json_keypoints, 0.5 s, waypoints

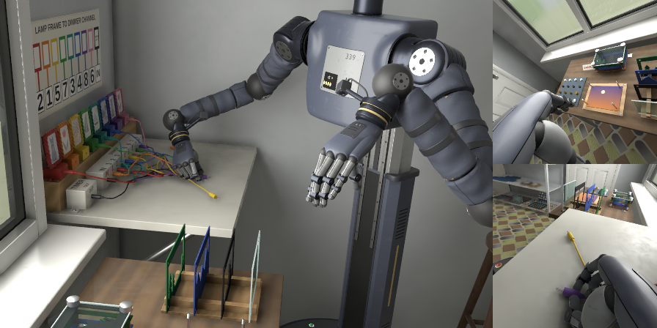R 237 -433 -4, -37 33 -87, 66 75 0, 0, tips 18 35 106, 19 56 107, 6 44 64, -10 41 57, -21 40 52. L 423 292 260, 0 0 -100, -100 0 0, 96, tips 15 12 123, 21 -106 124, 4 -106 125, -13 -107 122, -28 -104 102. Base. Camera 1150 934 646, -59 -74 -34, -79 61 5
{"right": {"points": [281.8, -472.1, 100.1, 230.6, -440.2, -4.0, 243.8, -425.2, -4.0], "thumb": [17.7, 35.1, 105.5], "index": [18.6, 56.3, 107.2], "middle": [6.3, 43.9, 64.2], "ring": [-9.5, 41.0, 57.4], "little": [-21.1, 40.0, 51.9]}, "left": {"points": [422.7, 292.3, 380.1, 364.7, 292.2, 260.2, 480.7, 292.2, 260.1], "thumb": [15.1, 12.0, 123.1], "index": [21.1, -105.7, 124.2], "middle": [4.0, -106.2, 125.3], "ring": [-12.5, -106.9, 121.5], "little": [-28.1, -104.4, 102.2]}, "base": [0.0, 0.0, 0.000]}

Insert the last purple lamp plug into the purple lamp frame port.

{"right": {"points": [280.2, -475.4, 109.8, 228.1, -443.4, 6.0, 241.3, -428.4, 5.9], "thumb": [18.7, 43.6, 102.0], "index": [20.6, 47.3, 103.2], "middle": [6.3, 44.8, 63.2], "ring": [-9.5, 41.1, 56.9], "little": [-21.4, 41.7, 50.5]}, "left": {"points": [423.0, 291.2, 380.4, 365.0, 291.1, 260.4, 481.0, 291.1, 260.4]}, "base": [0.1, -0.1, 0.000]}
